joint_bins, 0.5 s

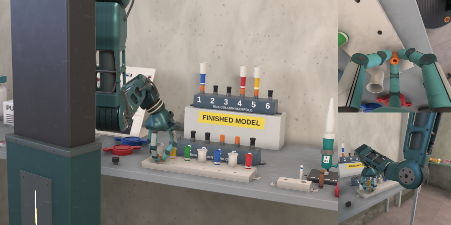R joints -24 -3 109 -37 -89 -117, 386 62 39, 0 0 -100, -72 70 0, 14, tips 0 -15 152, 13 7 152, -14 8 152. Torso joints 787. Base. Camera -1019 -1038 551, 78 59 -20, 61 -79 3

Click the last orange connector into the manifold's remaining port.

130 151 143 127 99 104 0 128 136 124 118 122 122 138 122 122 128 128 128 128
